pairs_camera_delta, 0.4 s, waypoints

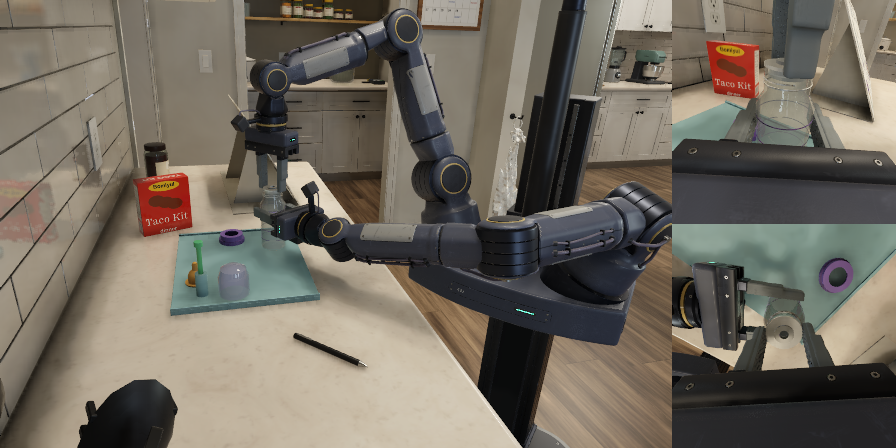R -139 -87 1056, -3 92 38, -84 -23 48, 41. L -148 -33 1087, -70 -29 65, 71 -25 66, 54. Base. Camera 480, 3 -93 -38

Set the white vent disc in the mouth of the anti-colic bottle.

R: position x=-1 y=+2 z=+1 grip=+14 | L: position x=+0 y=+0 z=+0 rotation rx=+0.0 ry=-0.1 rz=+0.1 grip=-10 | base forward=+0 left=+0 turn_left=+0.0
